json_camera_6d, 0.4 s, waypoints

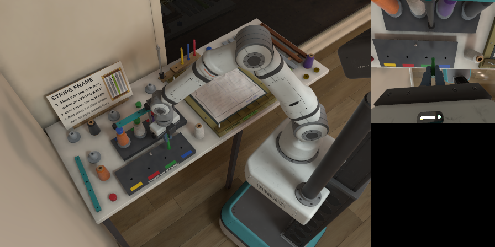R -73 56 1245, 5 57 82, 74 -57 36, 9. Base. Camera 1998, -4 -57 -82
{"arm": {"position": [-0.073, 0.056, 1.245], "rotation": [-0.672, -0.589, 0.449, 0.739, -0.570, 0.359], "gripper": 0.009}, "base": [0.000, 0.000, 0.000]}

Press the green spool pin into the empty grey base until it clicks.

{"arm": {"position": [-0.096, 0.079, 1.251], "rotation": [-0.679, -0.582, 0.448, 0.733, -0.570, 0.370], "gripper": 0.000}, "base": [0.000, 0.000, 0.000]}
